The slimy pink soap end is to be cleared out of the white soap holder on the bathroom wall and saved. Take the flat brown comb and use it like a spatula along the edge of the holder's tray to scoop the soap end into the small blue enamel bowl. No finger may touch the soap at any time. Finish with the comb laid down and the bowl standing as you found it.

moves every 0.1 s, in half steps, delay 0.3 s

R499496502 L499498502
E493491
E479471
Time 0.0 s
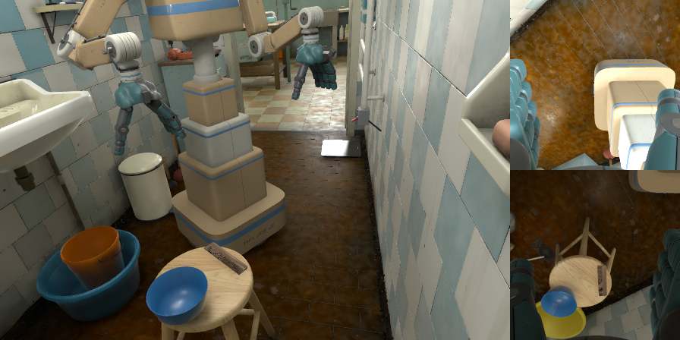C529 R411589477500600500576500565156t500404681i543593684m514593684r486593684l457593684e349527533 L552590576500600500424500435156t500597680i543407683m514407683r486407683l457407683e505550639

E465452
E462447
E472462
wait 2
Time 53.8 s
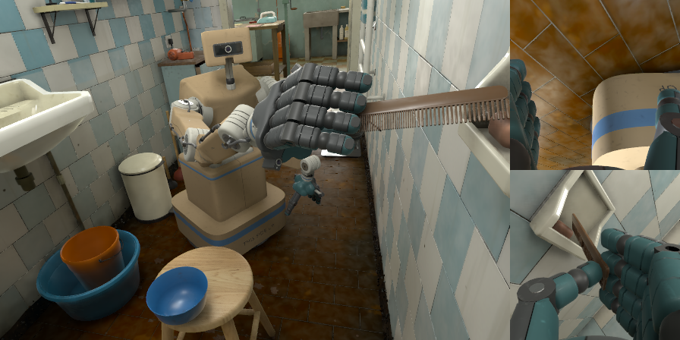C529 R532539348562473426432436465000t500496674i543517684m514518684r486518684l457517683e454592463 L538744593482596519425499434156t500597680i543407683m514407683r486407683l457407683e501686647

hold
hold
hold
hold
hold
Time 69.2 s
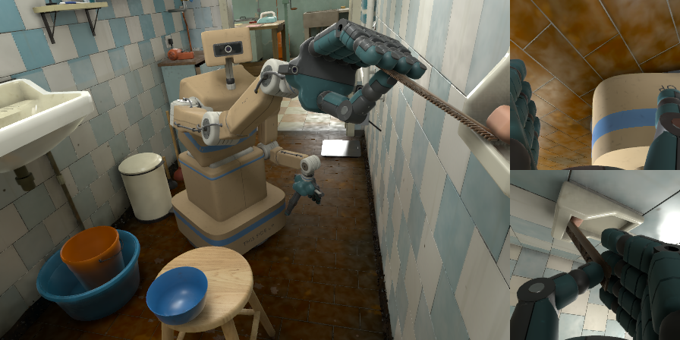C529 R544531358547482414524408532000t500497672i543518684m514518684r486518684l457518684e468584471 L538744592482596519425499434156t500597680i543407683m514407683r486407683l457407683e501686646

R496518497495498475500
R498514500494498478500
R496512501494500480500
R497508504495498483500
R497504506497498485500
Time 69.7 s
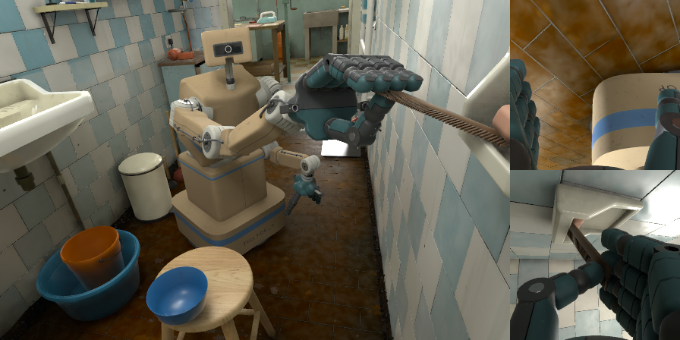C529 R544537355543466416498407537000t500497672i543518684m514518684r486518684l457518684e468595469 L538744592482596519425499434156t500597680i543407683m514407683r486407683l457407683e501686646

R497500507496498487500
R496500509496500491500
R494498511497500493500
hold
hold
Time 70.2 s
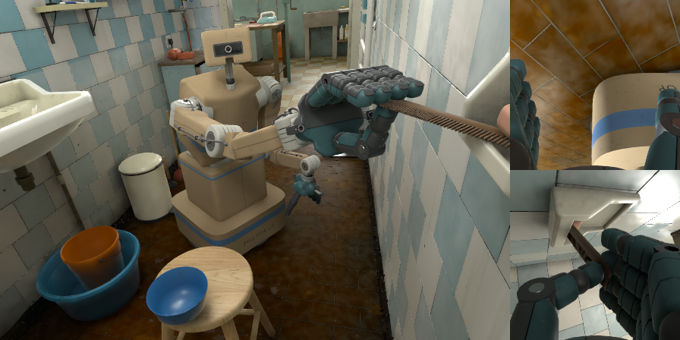C529 R545540354539458418487409540000t500497672i543518684m514518684r486518684l457518684e470594470 L538744592482596519425499434156t500597680i543407683m514407683r486407683l457407683e501686646

hold
hold
hold
R494494511498500498500
E497509
R493496513 E487532
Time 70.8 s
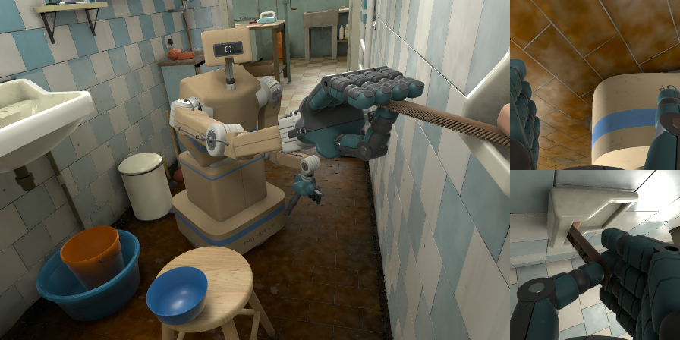C529 R545540354538457418485410541000t500497672i543518684m514518684r486518684l457518684e470593471 L538744592482596519425499434156t500597680i543407683m514407683r486407683l457407683e501686646

E473565
E460595
E454610
E456606
E466583
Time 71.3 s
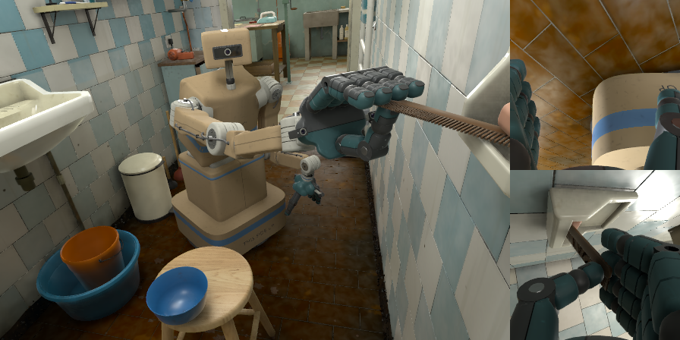C529 R545540354538456419484410541000t500497672i543518684m514518684r486518684l457518684e471592471 L538744592482596519425499434156t500597680i543407683m514407683r486407683l457407683e501686646

hold
hold
hold
hold
hold
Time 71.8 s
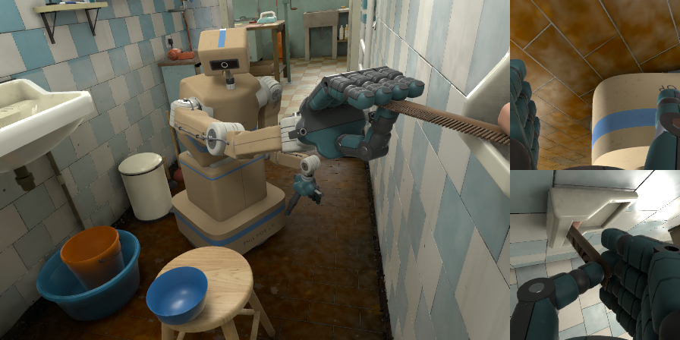C529 R545540354538456419484410541000t500497672i543518684m514518684r486518684l457518684e471592471 L538744592482596519425499434156t500597680i543407683m514407683r486407683l457407683e501686646

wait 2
R491496515
R489496515498500498500
R487496515498502496500
R485496517495502492500
R481496521495502492500
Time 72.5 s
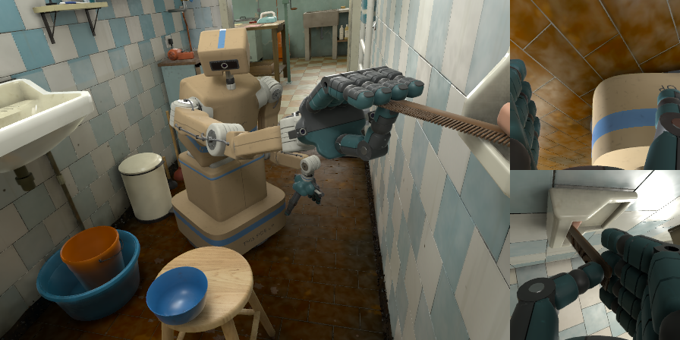C529 R545540354538456419484410541000t500497672i543518684m514518684r486518684l457518684e471593471 L538744592482596519425499434156t500597680i543407683m514407683r486407683l457407683e501686646

R476498524496504494500
R466496526496506496500
R460494531498506498500
R454492533500508500500
R452490535500508500500
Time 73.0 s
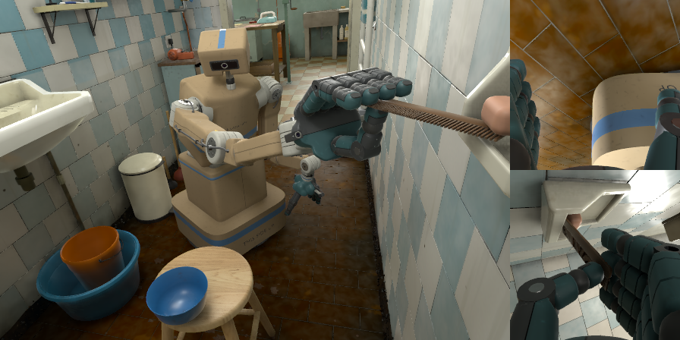C529 R541540356534452419481412544000t500497672i543518684m514518684r486518684l457518684e469599470 L538744592482596519425499434156t500597680i543407683m514407683r486407683l457407683e501686646

R447492538500510500500
R443496540498510500500
R439504542498512500500
R435514543498512498500
R437528545498512498500
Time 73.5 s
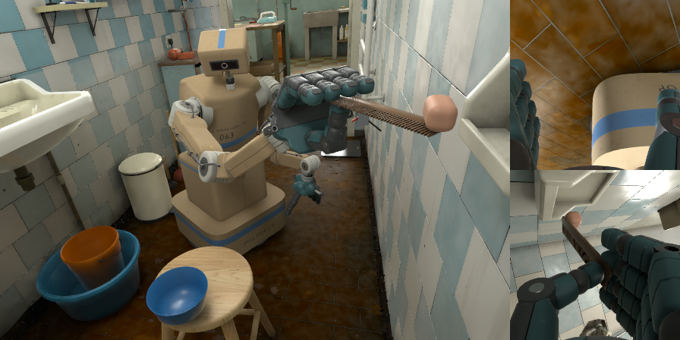C529 R530540364528452417484412545000t500497672i543518684m514518684r486518684l457518684e461614468 L538744592482596519425499434156t500597680i543407683m514407683r486407683l457407683e501686647

R441542542498514498500
R445552542498514498500
R449558542498514498500
R453560539498514498500
R453560539498514498500
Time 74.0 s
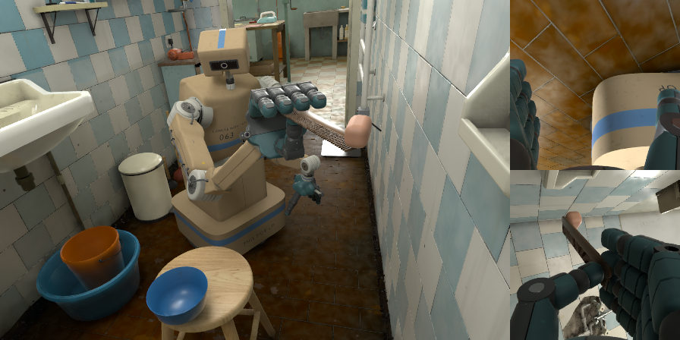C529 R514549376520452414489412547000t500497672i543518684m514518684r486518684l457518684e449631468 L538744592482596519425499434156t500597680i543407683m514407683r486407683l457407683e501686647

R453560539498514498500
R453562539498514500500
R453562537500512500500
R452562535500512498500
R453562537498512498500
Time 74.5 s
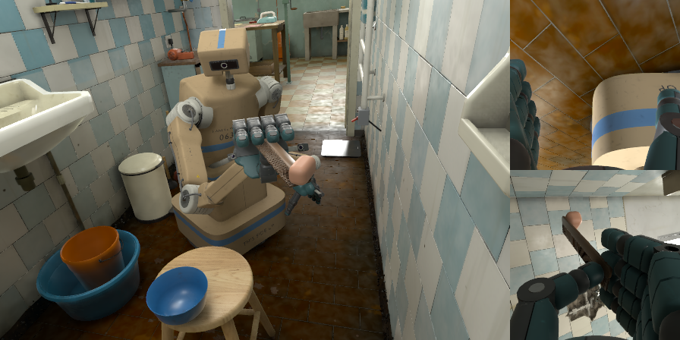C529 R500569387509452413495412548000t500497672i543518684m514518684r486518684l457518684e436650476 L538744592482596519425499434156t500597680i543407683m514407683r486407683l457407683e501686646

R453562537498512498500
R450560536498512498500
R452560535498512498500
R452562535498510500500
R450562536498510500500
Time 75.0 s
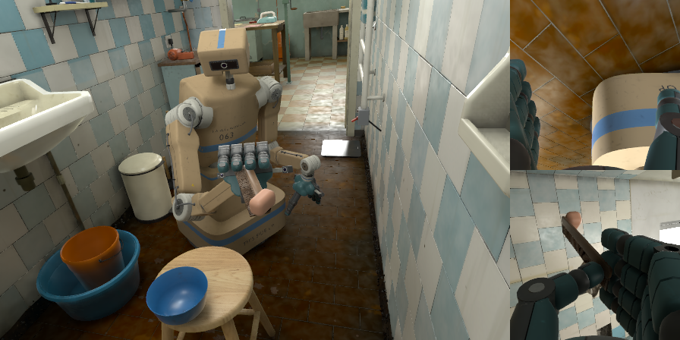C529 R489585396502452412499412548000t500497672i543518684m514518684r486518684l457518684e428661484 L538744592482596519425499434156t500597680i543407683m514407683r486407683l457407683e501686646

R450562536498510498500
R450564536498510498500
R450564536498510500500
R450562536498508500500
R450562536498508500500
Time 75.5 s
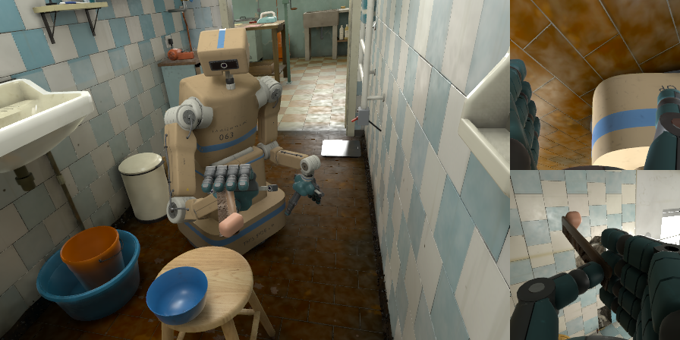C529 R476603405495452412502412547000t500497672i543518684m514518684r486518684l457518684e417673497 L538744592482596519425499434156t500597680i543407683m514407683r486407683l457407683e501686646

R448562534498508498500
R446564534498508498500
R446560536498508500500
R444556536498506500500
R442552536498506500500
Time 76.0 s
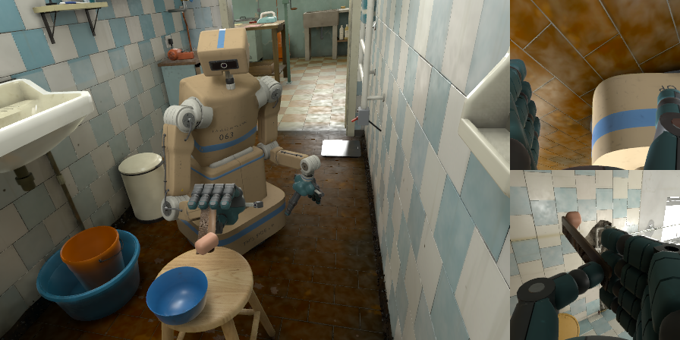C529 R462621415489452413505412547000t500497672i543518684m514518684r486518684l457518684e405680513 L538744592482596519425499434156t500597680i543407683m514407683r486407683l457407683e501686646

R444544534
R448538530498504500500
R456528525
R463522521
R473516516
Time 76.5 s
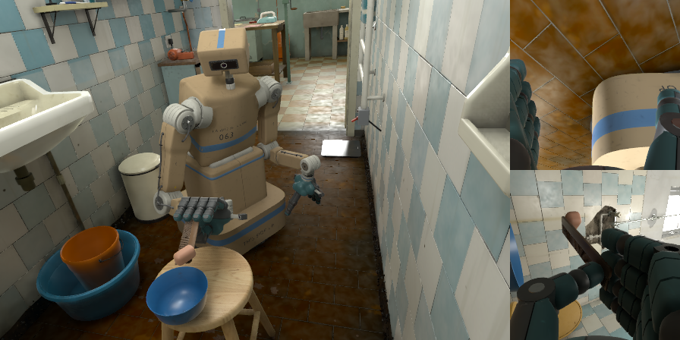C529 R447635424485452413508412547000t500497672i543518684m514518684r486518684l457518684e393682528 L538744592482596519425499434156t500597680i543407683m514407683r486407683l457407683e501686646

R483508511
R490502507
R494500504500502500500
hold
hold
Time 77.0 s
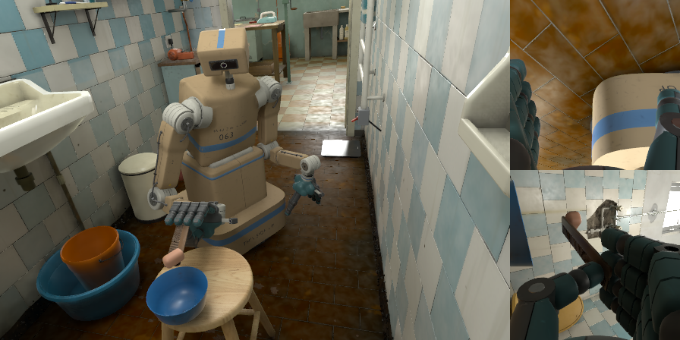C529 R439641428484452414508412548000t500497672i543518684m514518684r486518684l457518684e385681535 L538744592482596519425499434156t500597680i543407683m514407683r486407683l457407683e502686646

hold
hold
hold
R504494500
hold
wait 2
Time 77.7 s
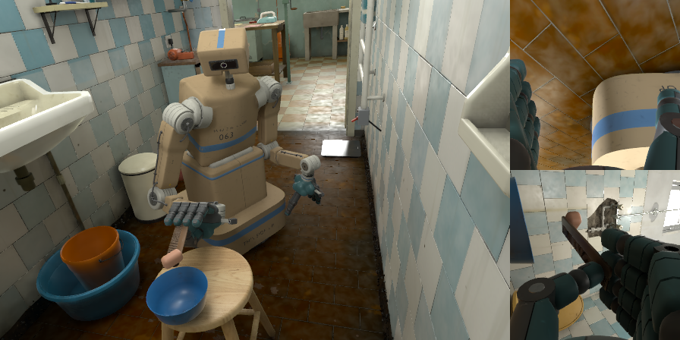C529 R439642428484452414509412547000t500497672i543518684m514518684r486518684l457518684e384681536 L538744592482596519425499434156t500597680i543407683m514407683r486407683l457407683e501686646

R498504498504500500500
R496514496512498499500
R498522498518498501500
R498526500522500500500
R498524496528500500500
R499518492534500500500
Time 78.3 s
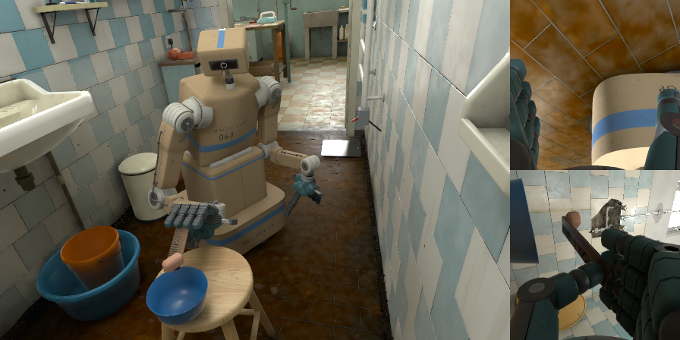C529 R439643427484456412508410543000t500497672i543518684m514518684r486518684l457518684e384681536 L538744592482596519425499434156t500597680i543407683m514407683r486407683l457407683e501686646

R501504490534500500500
R501490490532500500500
R502480494528500500500
R502480498524500500500
R500486500514500501500
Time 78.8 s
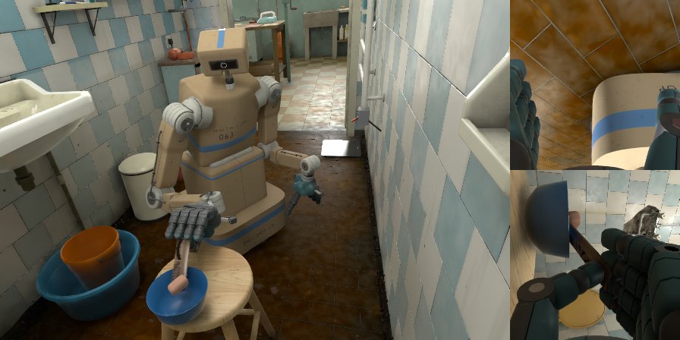C529 R439650425484482403508402517000t500497672i543518684m514518684r486518684l457518684e382680534 L538744592482596519425499434156t500597680i543407683m514407683r486407683l457407683e502686646

hold
hold
hold
hold
hold
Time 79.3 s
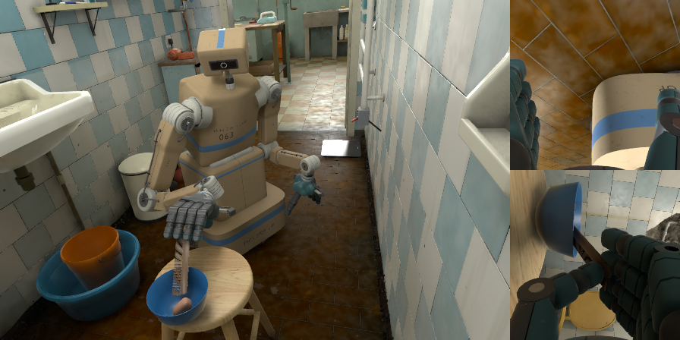C529 R439648424485499401509400500000t500497672i543518684m514518684r486518684l457518684e379675523 L538744592482596519425499434156t500597680i543407683m514407683r486407683l457407683e502686646

hold
R499494510498500500500
R495492520494498500500
R491488539488496499500
R488484555482494499500
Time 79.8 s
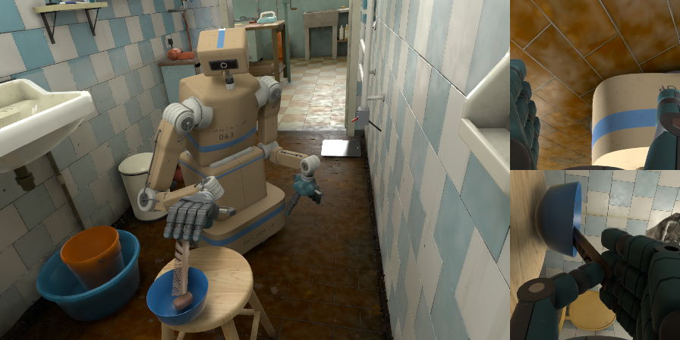C529 R439647424485498401509400500000t500497672i543518684m514518684r486518684l457518684e379676524 L538744592482596520425499434156t500597680i543407683m514407683r486407683l457407683e502686646

R483488571476492500500
R478494580474490498500
R476506582474488496500
R475518578474486498500
R480540558478482498500
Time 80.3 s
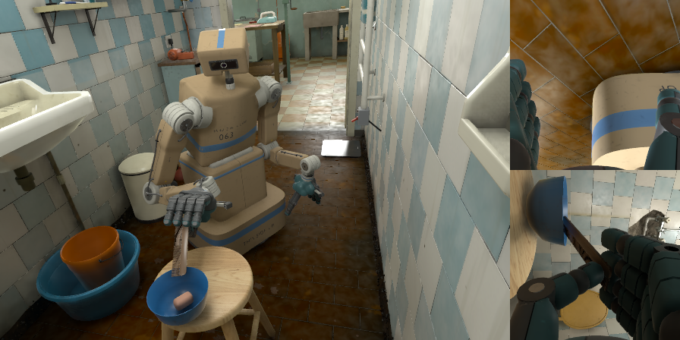C529 R436645438489484402508401515000t500497672i543518684m514518684r486518684l457518684e377679543 L538744592482596519425499434156t500597680i543407683m514407683r486407683l457407683e502686646

R484558533482476497500
R487570517486470497500
R487574511488470497500
R489574509490472497500
R490568505490476497500
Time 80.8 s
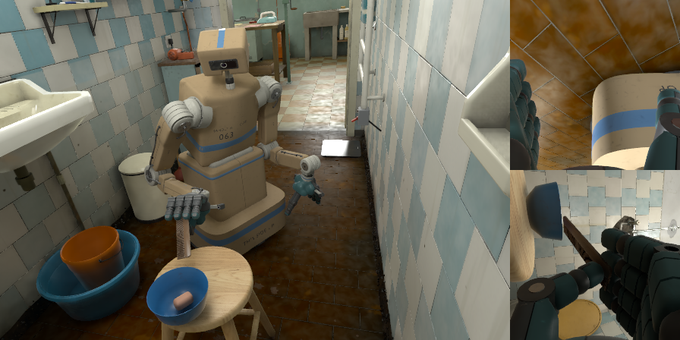C529 R431655453504465406500406535000t500497672i543518684m514518684r486518684l457518684e371672573 L538744592482596519425499434156t500597680i543407683m514407683r486407683l457407683e502686646

R494562498490484495500
R500550494490492495500
R502532496
R502516500
R500506502
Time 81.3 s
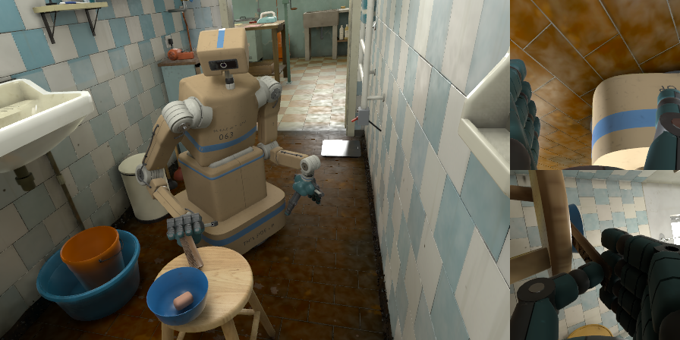C529 R429674454522455413489411543000t500497672i543518684m514518684r486518684l457518684e363668568 L538744592482596519425499434156t500597680i543407683m514407683r486407683l457407683e502686646

hold
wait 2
Rt500508496i500499500m500499500r500499500l500499500
Rt500499500i500499500m500499500r500499500l500499500
Ri500501500m500501500r500501500l500501500
Rt500498500i500501499m500501499r500501499l500501499
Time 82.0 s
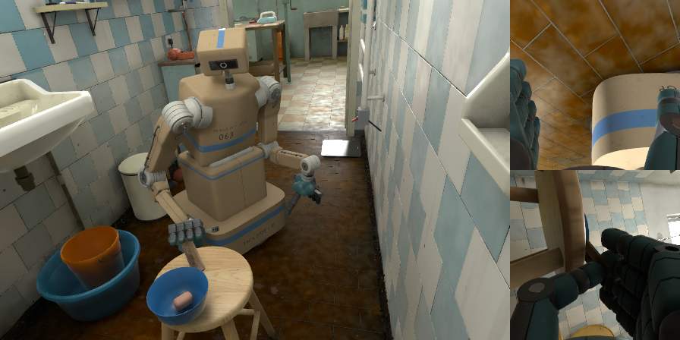C529 R429678453522454414488411544000t500497672i543519685m514519685r486519685l457519685e366671566 L538744592482596519425499434156t500597680i543407683m514407683r486407683l457407683e502686646

Rt500498500i500502499m500502499r500502499l500502499
Rt500497500i500502499m500502499r500502499l500502499
Rt500484504i500507499m500508499r500508499l500507499
Rt500476507i500511500m500513500r500513500l500511500
Rt500470507i500515500m500515500r500515500l500515500
Rt500475505i500510500m500510500r500510500l500510500
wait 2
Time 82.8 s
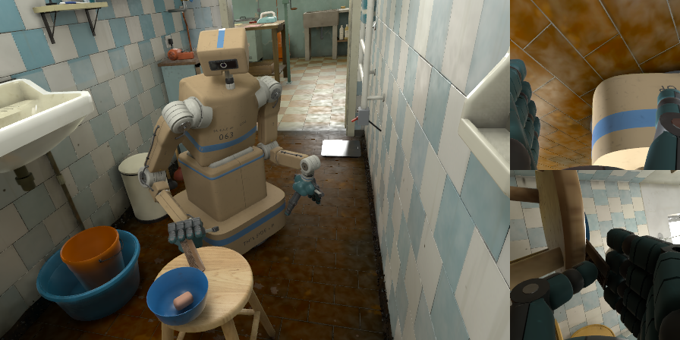C529 R429678453522454414489411544014t500486675i543527684m514527684r486527684l457527684e366671566 L538744592482596519425499434156t500597680i543407683m514407683r486407683l457407683e502686646

hold
hold
hold
hold
hold
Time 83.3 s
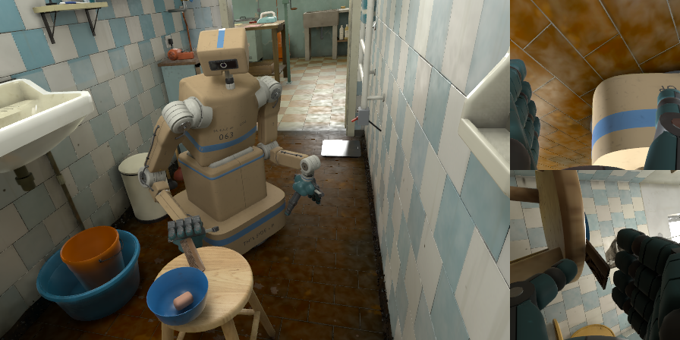C529 R429678453522454414489411544048t500462680i543536684m514536684r486536684l457536684e366671566 L538744592482596519425499434156t500597680i543407683m514407683r486407683l457407683e502686646

R500498500t500499500
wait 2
R499496508
R495496518
R492496533
R487494549
R484480557
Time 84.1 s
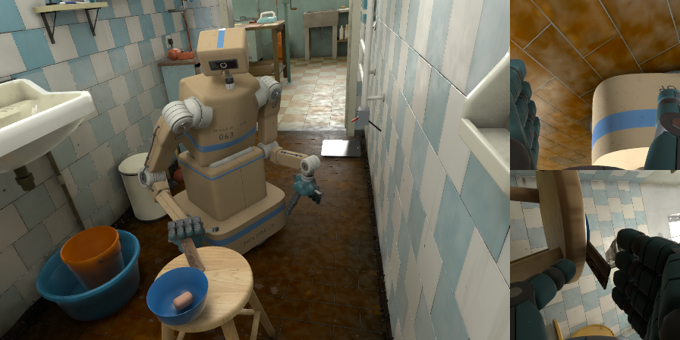C529 R429678454522454414489411544049t500461680i543536684m514536684r486536684l457536684e366671567 L538744592482596519425499434156t500597680i543407683m514407683r486407683l457407683e502686646

R482454557
R484430551
R485414545
R487412539
R486416535
